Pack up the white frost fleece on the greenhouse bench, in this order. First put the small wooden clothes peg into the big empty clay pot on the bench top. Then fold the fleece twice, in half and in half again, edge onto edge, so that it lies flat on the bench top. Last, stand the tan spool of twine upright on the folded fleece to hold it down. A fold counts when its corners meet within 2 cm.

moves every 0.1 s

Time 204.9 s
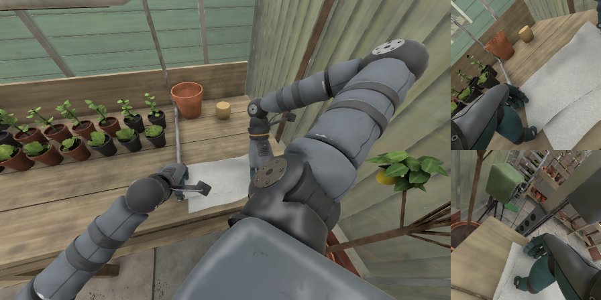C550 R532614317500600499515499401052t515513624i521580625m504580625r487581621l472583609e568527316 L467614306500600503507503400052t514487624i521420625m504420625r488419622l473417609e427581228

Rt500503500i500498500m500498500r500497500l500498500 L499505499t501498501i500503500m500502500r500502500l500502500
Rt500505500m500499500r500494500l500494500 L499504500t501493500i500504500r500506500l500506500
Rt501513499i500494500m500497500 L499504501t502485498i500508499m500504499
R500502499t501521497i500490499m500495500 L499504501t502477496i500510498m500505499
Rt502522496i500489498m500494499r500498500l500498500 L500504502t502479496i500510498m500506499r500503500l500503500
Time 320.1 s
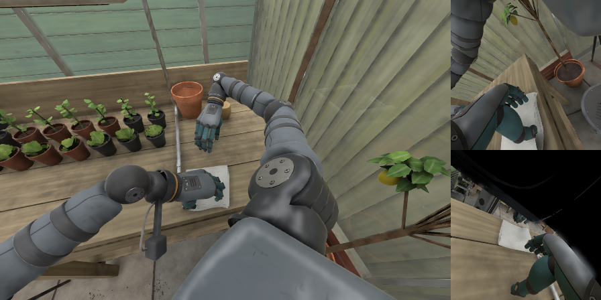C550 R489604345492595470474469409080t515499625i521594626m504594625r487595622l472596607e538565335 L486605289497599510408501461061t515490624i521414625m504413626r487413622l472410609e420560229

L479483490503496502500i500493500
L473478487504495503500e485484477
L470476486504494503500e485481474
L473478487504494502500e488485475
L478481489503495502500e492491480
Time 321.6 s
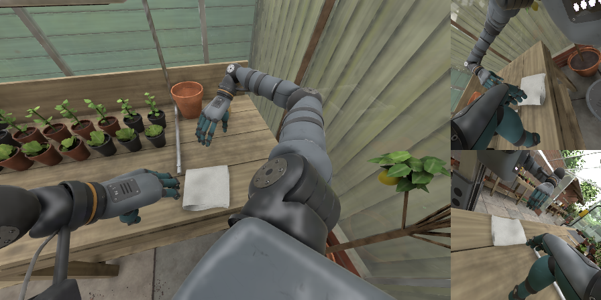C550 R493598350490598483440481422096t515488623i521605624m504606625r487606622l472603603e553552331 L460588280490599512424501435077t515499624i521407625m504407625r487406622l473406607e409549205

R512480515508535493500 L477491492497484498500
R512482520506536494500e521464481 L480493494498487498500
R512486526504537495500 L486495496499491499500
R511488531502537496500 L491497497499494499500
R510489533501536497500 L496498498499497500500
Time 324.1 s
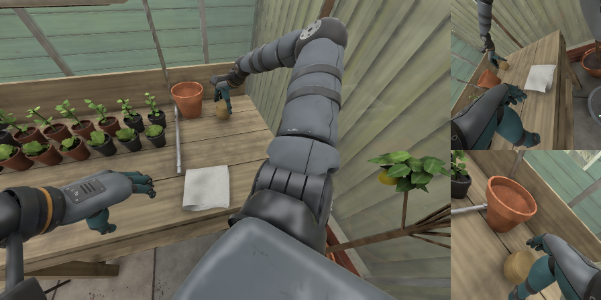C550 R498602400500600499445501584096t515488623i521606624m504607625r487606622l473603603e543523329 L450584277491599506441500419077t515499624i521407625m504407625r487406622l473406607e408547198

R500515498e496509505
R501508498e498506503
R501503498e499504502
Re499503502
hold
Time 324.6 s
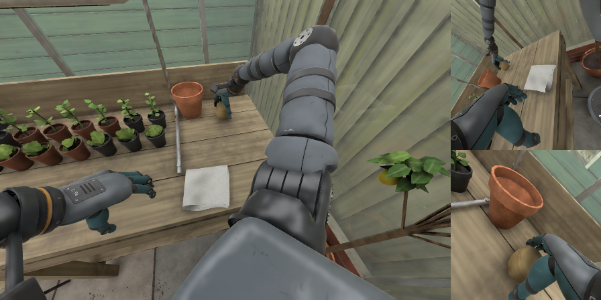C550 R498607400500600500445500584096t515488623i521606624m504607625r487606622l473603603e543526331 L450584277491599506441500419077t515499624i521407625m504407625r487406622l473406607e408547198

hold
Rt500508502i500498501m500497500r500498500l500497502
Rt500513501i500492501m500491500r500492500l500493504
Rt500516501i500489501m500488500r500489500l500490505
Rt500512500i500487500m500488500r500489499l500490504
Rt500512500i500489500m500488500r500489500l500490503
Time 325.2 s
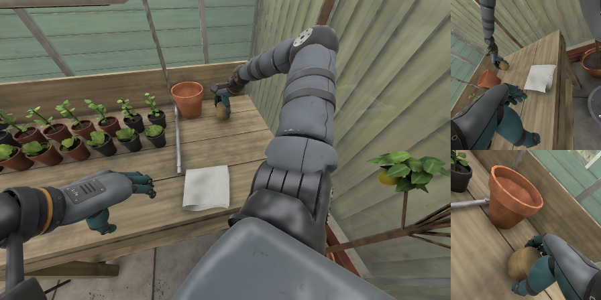C550 R498607400500600500445500584073t515504624i521592625m504594625r487594622l473592608e543526331 L450584277491599506441500419077t515499624i521407625m504407625r487406622l473406607e408547198

Rt500506500i500489500m500488500r500489500l500491501
Rt500501500i500499500m500494500r500493500l500496501
Rt500510500i500497500m500501500l500501500
Rt500521499i500495500m500501500
Rt501527497i500490500m500498499
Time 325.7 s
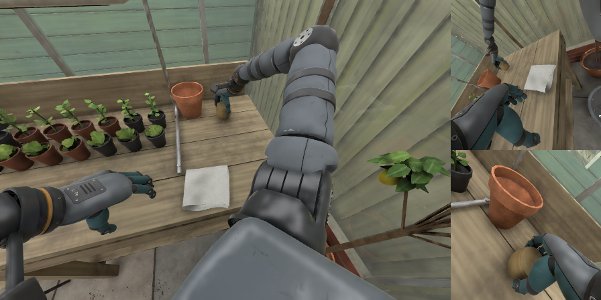C550 R498607400500600500445500583068t515508624i521590625m504592625r487586622l472587609e543526331 L450584277491599506441500419077t515499624i521407625m504407625r487406622l473406607e408547199

Rt501523498m500494500
Ri499485500m500491499r500496500l500499500
hold
hold
Rt501522498i500486500
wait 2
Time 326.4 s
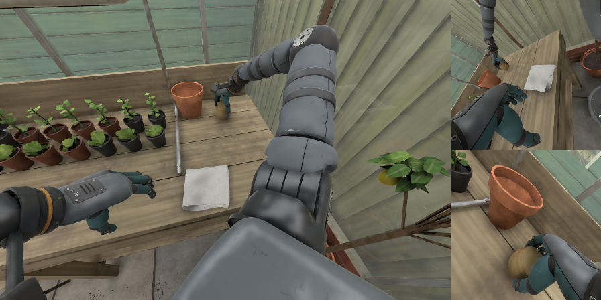C550 R498607400500600500445500583067t515508625i521590625m504591625r487585622l473586609e543526331 L450584277491599506441500419077t515499624i521407625m504407625r487406622l473406607e408547198

R501498498
R501495498
R501489498
R501482498
R500475498
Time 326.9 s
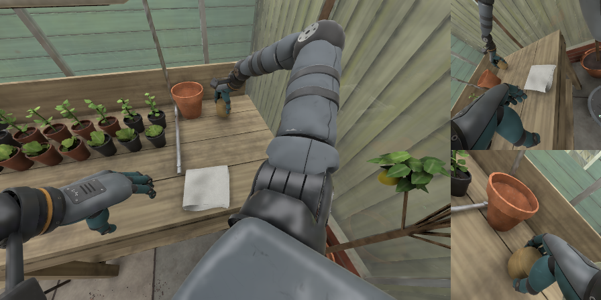C550 R498601400500600500445500584067t515508625i521590625m504591625r487585622l473586609e544524329 L450584277491599506441500419077t515499624i521407625m504407625r487406622l473406607e408547198

R500472498
R501477498e499492496
R501485498e498495498
Re499499500
R500497498
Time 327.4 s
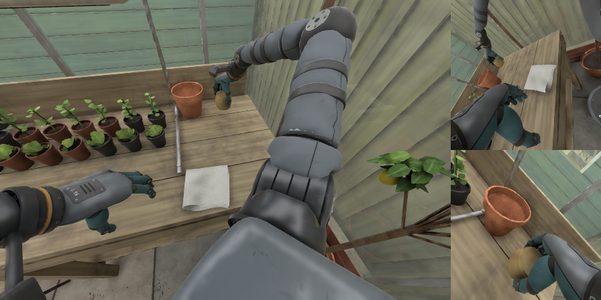C550 R498593400500600500445500584067t515508625i521590625m504591625r487585622l473586609e544520327 L450584277491599506441500419077t515499624i521407625m504407625r487406622l473406607e408547198

hold
hold
R500498492500497500500
R499497484500493500500
R497497472500488500500
R496496462501483500500
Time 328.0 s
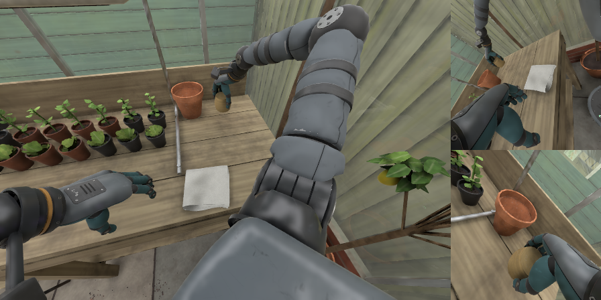C550 R497592393500600499437500577067t515508625i521590625m504591625r487585622l472586609e549518325 L450584277491599506441500419077t515499624i521407625m504407625r487406622l473406607e408547198

R495495454501480500500e522496485
R494495449500478500500e521497485
R494495447499477500500e522501485
R494496447499476500500e521504487
R495497447500476500500e519504487
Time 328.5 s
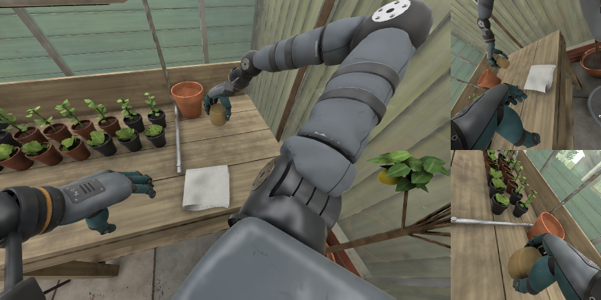C550 R494590366500600500411500545067t515508625i521590625m504591625r487585622l472586609e561517316 L450584277491599506441500419077t515499624i521407625m504407625r487406622l473406607e408547199

R495497447500476500500e516504489
R495499447499476500500
R495501447499477499500t500523497i499486500r501497500
R495503447500477499500
R495503447500477500500
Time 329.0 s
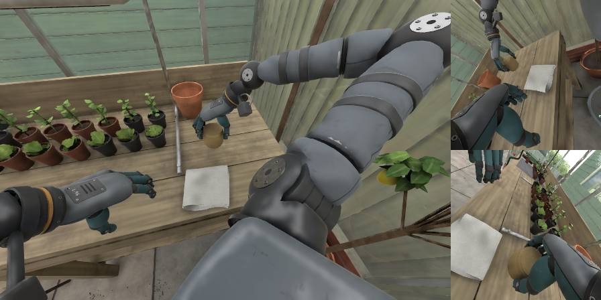C550 R491591338500600501400500501067t515508624i521589625m504591625r487585622l472586609e569519310 L450584278491599506441500419077t515499624i521407625m504407625r487406622l473406607e408547199

R496503447499477500500e504506499
R496504448499477500500e501504502
R496506453500479500500
R496509460500482500500
R497515471499488500500
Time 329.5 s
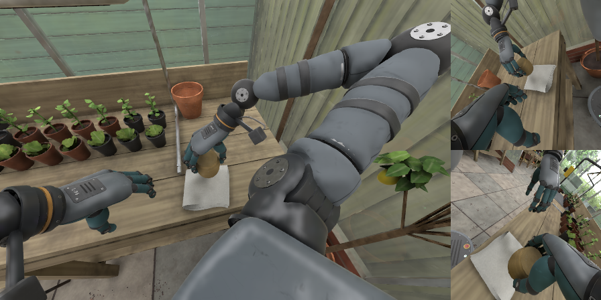C550 R488594312500600501408500461067t515509624i521590625m504591625r487585622l472586609e569522312 L450584278491599506441500419077t515499624i521407625m504407625r487406622l473406607e408547199

R499520482499493500500
R500521491
R500518497500499500500
R501513499
R500507499
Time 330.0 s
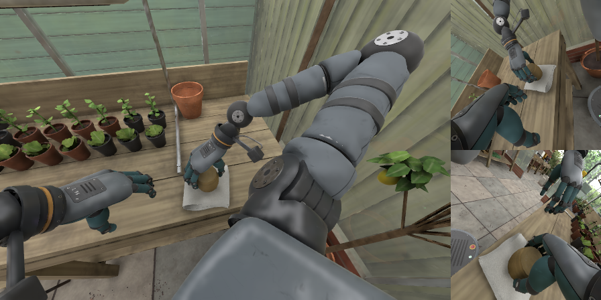C550 R488604307500600500411500455067t515509624i521590625m504591625r487585622l472586609e566525317 L450584278491599506441500419077t515499624i521407625m504407625r487406622l473406607e408547199

R500503499
R500501499
hold
Rt500517499i499490500m501494500r500498500
Rt500506500i500497500m500498500r500499500
Rt500499500i500501500m500501500r500501500
Rt500499500i500501500r500502500l500502500
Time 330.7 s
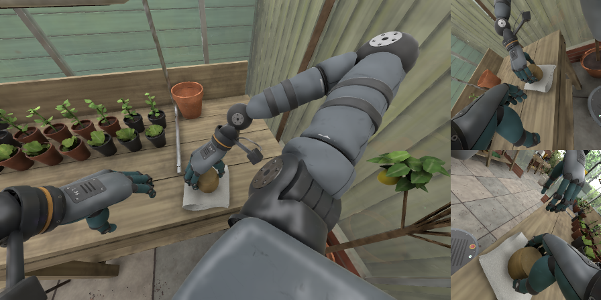C550 R488605307500600500411500455069t515507625i521590625m504591625r487585622l472586609e565525318 L450584278491599506441500419077t515499624i521407625m504407625r487406622l473406607e408547199

Rt500499500i500502500m500502500r500503500
Rt500498500i500502500m500503500r500503500l500503500
Rt500493500i500506500m500506500r500507500l500506498
Rt500487500i500510500m500510500r500512500l500511495
Rt500484499i500510500m500511500r500513500l500511495
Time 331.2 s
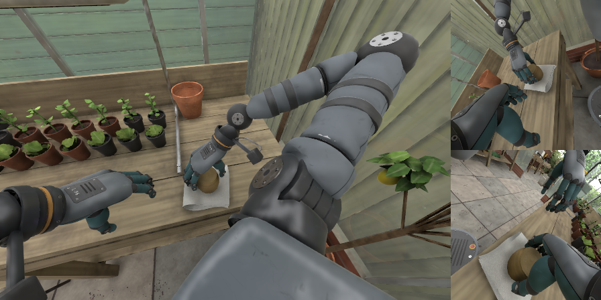C550 R488605307500600500411500455083t515499625i521598625m504598625r487594622l472594607e565525318 L450584278491599506441500419077t515499624i521407625m504407625r487406622l473406607e408547199

Rt500488498m500508500l500511495
Ri500504499r500507500
Rr500505500
hold
hold
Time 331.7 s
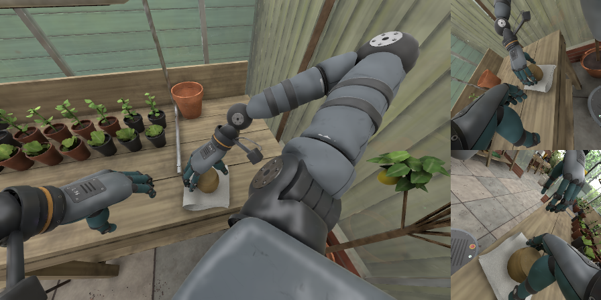C550 R488605307500600500411500455096t515488623i521606624m504606625r487607622l472603603e565525318 L450584278491599506441500419077t515499624i521407625m504407625r487406622l473406607e408547199

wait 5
R501497498
R501493498
R501485499
R501477499
R501468501
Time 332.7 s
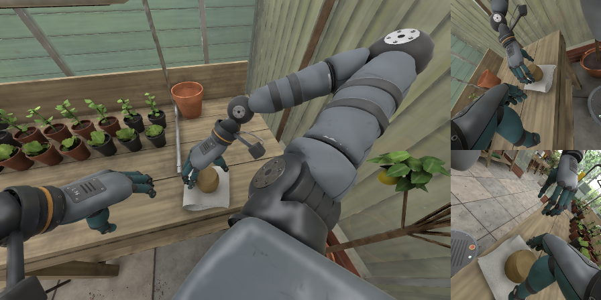C550 R488599307500600500411500455096t515488623i521606624m504606625r487607622l473603603e568524315 L450584278491599506441500419077t515499624i521407625m504407625r487406622l473406607e408547199

R501463504500501500500e509494487
R503466513500504500500e508494487
R506471523500507500500e508497489
R508476534500509500500e505500494
R509481541500511500500e501500499
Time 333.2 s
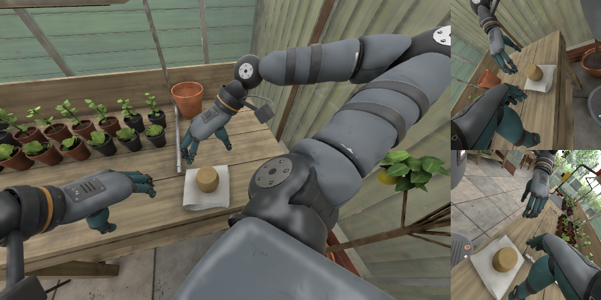C550 R490582318500600501407500463096t515488623i521606624m504606625r487607622l473603603e572522308 L450584278491599506441500419077t515499624i521407625m504407625r487406622l473406607e408547199

R509485541500511500500e498500502
R508487536500510500500e497499503
R506490526500507500500
R504494516501504500500
R502497506501502499500
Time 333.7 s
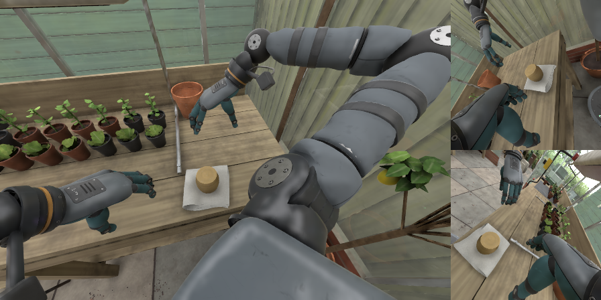C550 R494575336499600500402499479096t515488623i521606624m504606625r487607622l473603603e572522308 L450584278491599506441500419077t515499624i521407625m504407625r487406622l473406607e408547199

hold
R500500499
hold
hold
hold
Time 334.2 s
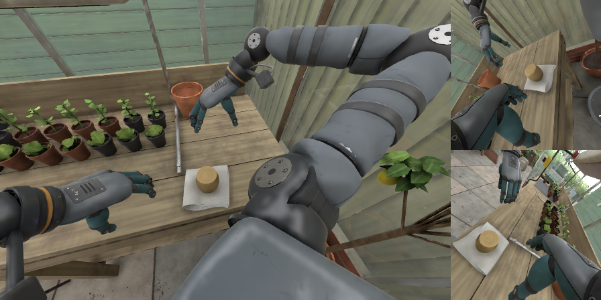C550 R494575336500600500402500479096t515488623i521606624m504606625r487607622l473603603e572522309 L450584278491599506441500419077t515499624i521407625m504407625r487406622l473406607e408547199

hold
hold
hold
hold
hold
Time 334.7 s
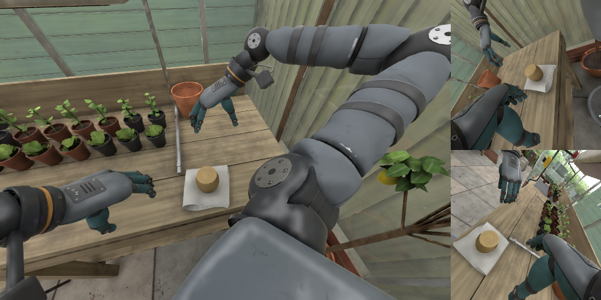C550 R494575336500600500402500479096t515488623i521606624m504606625r487607622l473603603e572522309 L450584278491599506441500419077t515499624i521407625m504407625r487406622l473406607e408547199

done
